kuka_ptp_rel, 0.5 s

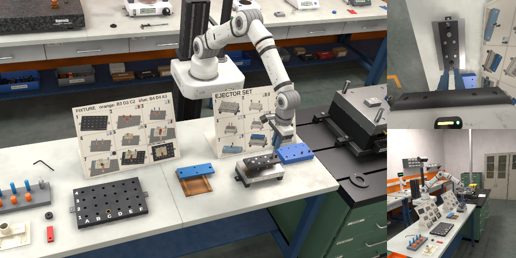R joints -8 45 79 0 56 97, 691 94 170, 0 0 -100, -100 -2 0, 12. Torso joints 562. Base. Camera 1645 -670 1150, -72 29 -63, 32 95 8

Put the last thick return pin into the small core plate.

PTP_REL {A1 0.01, A2 0.72, A3 0.62, A4 0.00, A5 -1.34, A6 -0.02}
GRIP(0.3)
